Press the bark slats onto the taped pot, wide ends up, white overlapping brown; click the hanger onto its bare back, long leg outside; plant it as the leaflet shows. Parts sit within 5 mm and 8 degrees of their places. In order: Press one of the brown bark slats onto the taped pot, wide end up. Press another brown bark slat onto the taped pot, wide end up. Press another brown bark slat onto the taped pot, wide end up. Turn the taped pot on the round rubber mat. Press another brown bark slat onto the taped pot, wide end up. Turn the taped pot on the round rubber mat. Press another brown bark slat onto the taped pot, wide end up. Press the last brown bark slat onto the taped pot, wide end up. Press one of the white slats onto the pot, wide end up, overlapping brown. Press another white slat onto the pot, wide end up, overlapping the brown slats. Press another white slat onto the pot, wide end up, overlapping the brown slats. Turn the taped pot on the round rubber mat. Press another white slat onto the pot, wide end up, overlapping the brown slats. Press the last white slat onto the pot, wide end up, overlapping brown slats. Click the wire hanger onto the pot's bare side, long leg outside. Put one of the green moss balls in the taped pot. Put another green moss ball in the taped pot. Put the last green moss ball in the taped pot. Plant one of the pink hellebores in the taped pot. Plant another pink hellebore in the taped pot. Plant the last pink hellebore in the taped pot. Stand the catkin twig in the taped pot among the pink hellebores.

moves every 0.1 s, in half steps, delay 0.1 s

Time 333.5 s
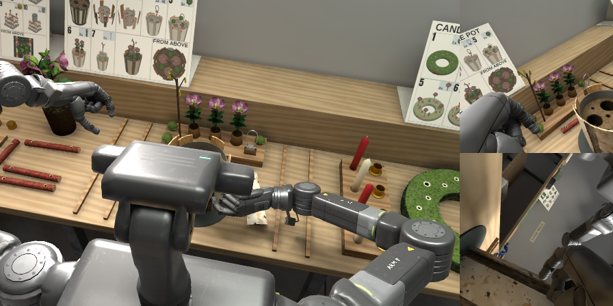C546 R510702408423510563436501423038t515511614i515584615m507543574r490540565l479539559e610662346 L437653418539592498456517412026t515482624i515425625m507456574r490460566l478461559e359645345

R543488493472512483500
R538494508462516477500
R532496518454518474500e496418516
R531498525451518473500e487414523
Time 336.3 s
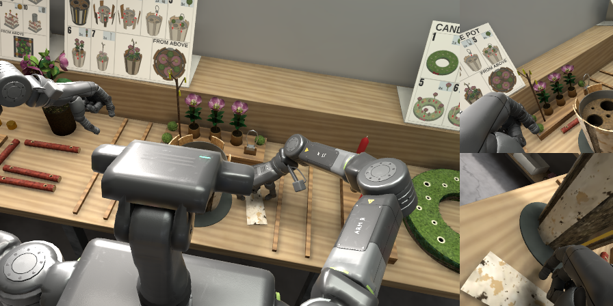C546 R534729422500600500400500493038t515510614i515584615m507543574r490540566l479540560e588643368 L437653418539592498456516412026t515482624i515425625m507456574r490460566l478461559e359644345

R501512498t500502496i500497496
R503508497t500503498i500498500
R503510497t500505500i500495500m500500499r500500499l500500499
R503510497t501508499i501492498m500500497r500500497l500500497
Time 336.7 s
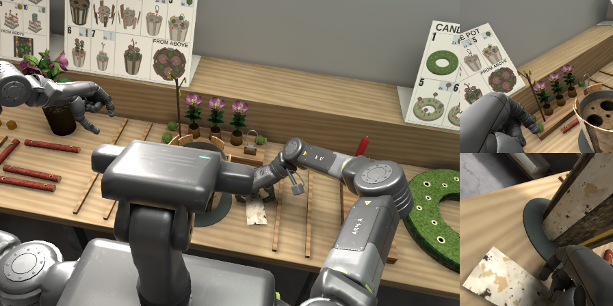C546 R534732422500600500400500493035t515512612i515581613m507543574r490540566l479540560e588645368 L437653418539592498456517412026t515482624i515425625m507456574r490460566l478461559e359644345

R503514497501500498500t501510498i501490497
Rm500500497r500500497
Rt500504500i500499500m500500497r500500497l501501498
Rt500502500i500501500m500500497l501501498
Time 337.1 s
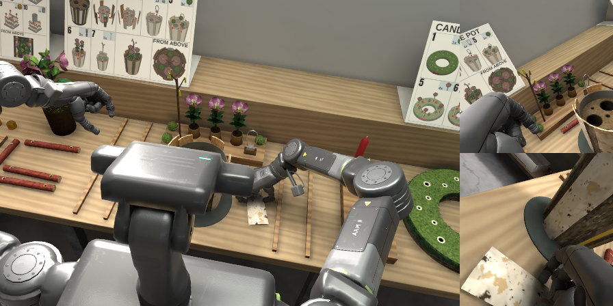C546 R534733422500600501400500493029t515515610i516575611m507543571r490540563l479540557e588645368 L437653418539592498456517412026t515482624i515425625m507456574r490460566l478461559e359644345

Rm500500497r500501498l500500498
R501506496l500500499
R501504496
hold
R501502496
hold
R501500496
hold
Rt500503499i500499499m500500501
hold
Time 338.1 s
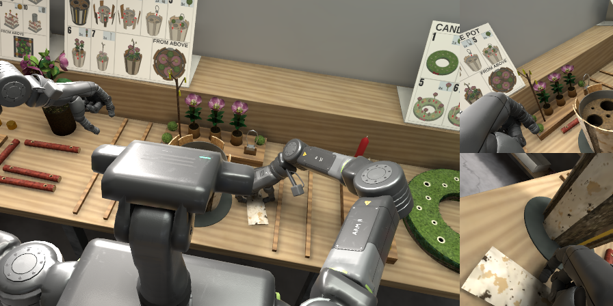C546 R534733422500600501400500493030t515515610i516577611m507543567r490541560l479540555e588645368 L437653418539592498456517412026t515482624i515425625m507456574r490460566l478461559e359644345

R501498496
hold
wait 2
R503496499
hold
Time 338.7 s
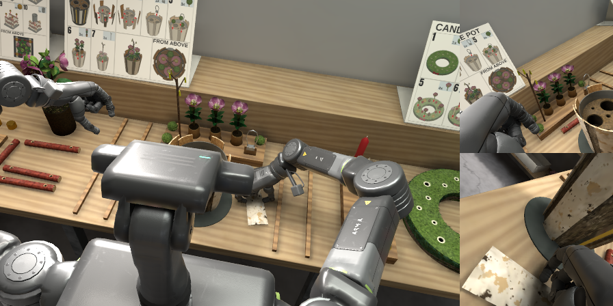C546 R534732422500600500400500493029t515516609i516577610m507543568r490541560l479540555e588645368 L437653418539592498456517412026t515482624i515425625m507456574r490460566l478461559e359644345

hold
R501496498
R501494496
R501488496
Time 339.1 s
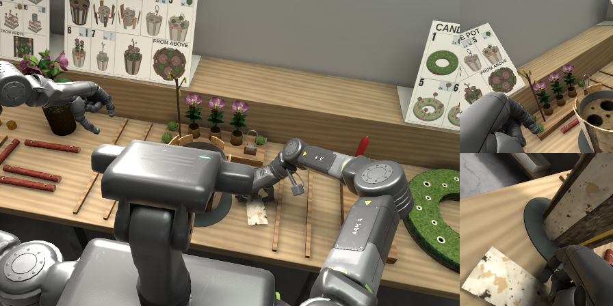C546 R534732422500600500400500493027t515517609i516576610m507543568r490541560l479540555e588645368 L437653418539592498456517412026t515482624i515425625m507456574r490460566l478461559e359644345

R503478499t500502499i500498499
R503470499t500503499m500501499r500501499l500500499
R501462498i500497499m500501498r500501498
R501464498t501504499i501496498l500501498
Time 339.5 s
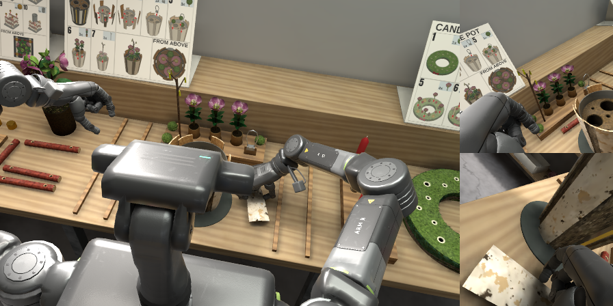C546 R535728422500600500400500493028t515517609i516576610m507544567r490542560l479540554e589642367 L437653419539592498456517412026t515482624i515425625m507456574r490460566l478461559e359644345

R501468498t501505499i501495498m500500498r499501498
R501482496t501506499i501494498m500500498r499501498l500501498
R501490496m500500497
Rt500506498m500501498r500500498
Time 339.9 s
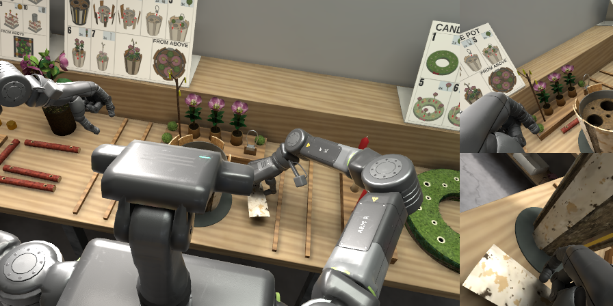C546 R534723422500600501400500493028t516517609i516576609m507544565r490543557l478541552e589639367 L437653418539592498456517412026t515482624i515425625m507456574r490460566l478461559e359644345

R503498499
hold
R501498498499500502500
R501490498494502504500
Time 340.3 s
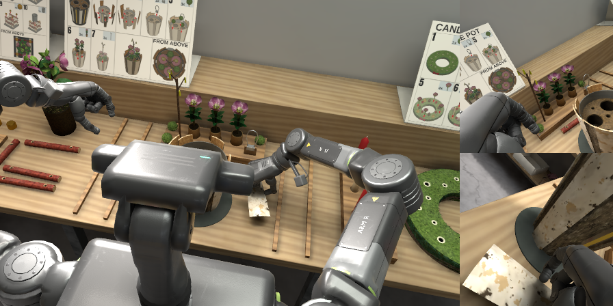C546 R535723422500600500400500493028t516517609i516576609m507545563r490543556l478542551e589639367 L437653419539592498456517412026t515482624i515425625m507456574r490460566l478461559e359644345

R501482498488506508500
R500470500482512514500
R498460499472516522500
R499450502464520527500
